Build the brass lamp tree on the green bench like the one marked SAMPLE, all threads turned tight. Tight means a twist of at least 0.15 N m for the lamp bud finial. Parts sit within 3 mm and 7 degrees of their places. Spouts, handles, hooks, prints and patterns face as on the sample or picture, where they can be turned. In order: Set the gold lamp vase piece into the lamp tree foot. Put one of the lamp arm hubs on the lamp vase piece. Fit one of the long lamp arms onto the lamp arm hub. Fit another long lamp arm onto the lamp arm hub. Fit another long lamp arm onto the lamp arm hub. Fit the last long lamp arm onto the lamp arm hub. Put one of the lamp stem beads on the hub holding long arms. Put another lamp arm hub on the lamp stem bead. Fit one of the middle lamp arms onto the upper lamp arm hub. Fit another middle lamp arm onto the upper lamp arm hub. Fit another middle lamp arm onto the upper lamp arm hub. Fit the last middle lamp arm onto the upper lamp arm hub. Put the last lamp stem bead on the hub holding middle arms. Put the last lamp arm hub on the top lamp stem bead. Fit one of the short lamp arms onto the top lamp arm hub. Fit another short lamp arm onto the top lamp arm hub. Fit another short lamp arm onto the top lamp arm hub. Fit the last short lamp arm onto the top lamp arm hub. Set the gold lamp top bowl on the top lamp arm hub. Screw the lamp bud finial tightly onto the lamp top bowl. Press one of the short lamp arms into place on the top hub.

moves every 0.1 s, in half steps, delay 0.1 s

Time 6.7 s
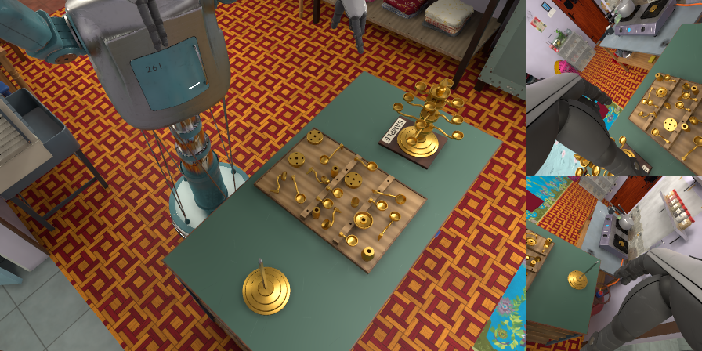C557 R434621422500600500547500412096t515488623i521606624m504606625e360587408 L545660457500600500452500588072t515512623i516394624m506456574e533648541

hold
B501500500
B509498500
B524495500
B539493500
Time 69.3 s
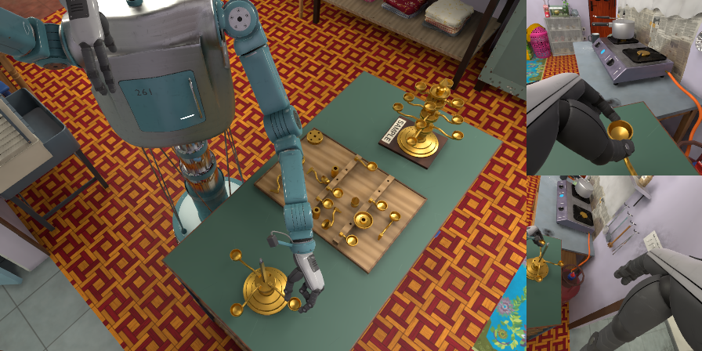C557 R418621393500600500515500401096t515488623i521606624m504606625e343587404 L505746310457574448425503567017t515476624i515433625m506455563e501706424

hold
hold
L502500501
hold
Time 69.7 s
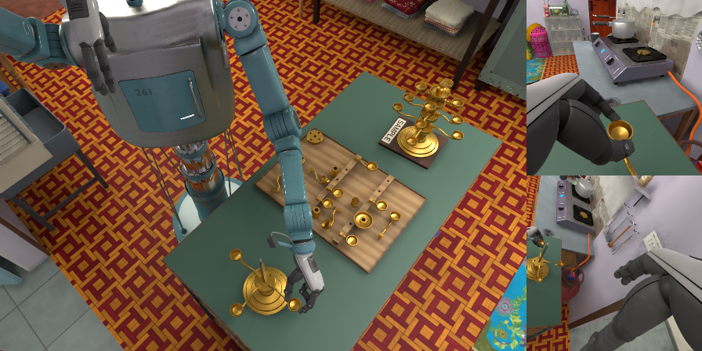C557 R418621393500600500515500401096t515488623i521606624m504606625e343587404 L505747310457574448425503567017t515476624i515433625m506455563e501706424

hold
hold
L500500500
Lt501485496i503514496
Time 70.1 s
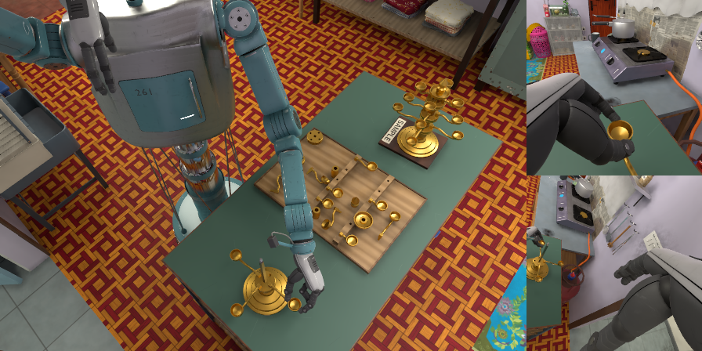C557 R418621393500600500515500401096t515488623i521606624m504606625e343587404 L505747310457574448425503567017t515476624i515433625m506455563e501706424

Lt500495499i501505499
Lt500501500i500499500
Lt500501500i499499500
Lt500502500i500498500
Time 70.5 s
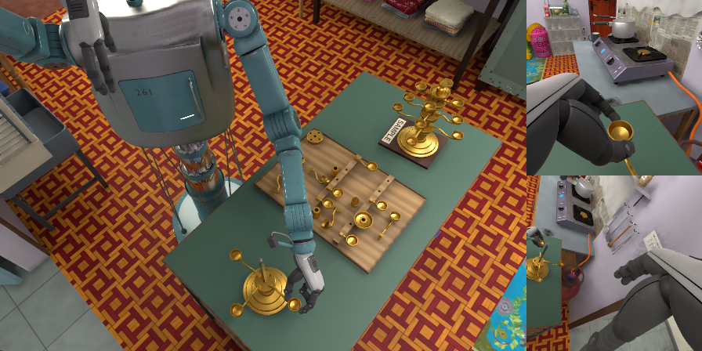C557 R418621393500600500515500401096t515488623i521606624m504606625e343587404 L505747310457574448425503567020t515478624i515431625m506455563e501706424

Lt500502500i500498500
Lt500505500i500493500m500500502
Lt500510500i500488500m500501505
Lm500502507
